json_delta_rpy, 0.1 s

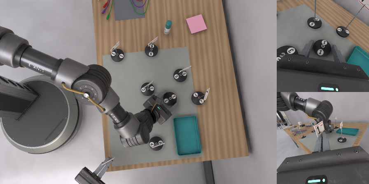R 610 200 138, 0 100 0, 100 0 0, 3. L 647 545 18, 14 81 -57, 98 -17 0, 62. Camera 623 359 1037, -10 12 -99, 78 63 0

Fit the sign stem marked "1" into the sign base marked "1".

{"right": {"grip": 0.00}, "left": {"position": {"x": 0.5, "y": 0.1, "z": -0.2}, "grip": 0.45}}
